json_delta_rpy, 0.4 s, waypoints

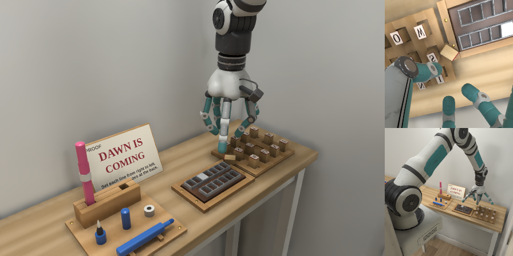R 646 -21 92, 0 0 -100, 84 54 0, 39, tips 0 -28 147, 109 -35 132, 15 21 147, -17 23 147, -107 -35 133. Base. Camera 118 361 420, 78 -43 -45, -47 -88 1

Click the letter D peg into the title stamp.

{"arm": {"position": {"x": -3.7, "y": 0.3, "z": -0.6}, "rotation": {"roll": -0.3, "pitch": -0.4, "yaw": 0.2}, "thumb": {"thumb_x": 0.0, "thumb_y": -0.2, "thumb_z": 0.0}, "index": {"index_x": 3.0, "index_y": -0.9, "index_z": -2.8}, "middle": {"middle_x": 0.0, "middle_y": 0.2, "middle_z": 0.0}, "ring": {"ring_x": -0.2, "ring_y": 0.0, "ring_z": 0.0}, "little": {"little_x": -3.8, "little_y": -1.1, "little_z": -2.8}}, "base": {"forward": 0.1, "left": 0.0, "turn_left": 0.0}}
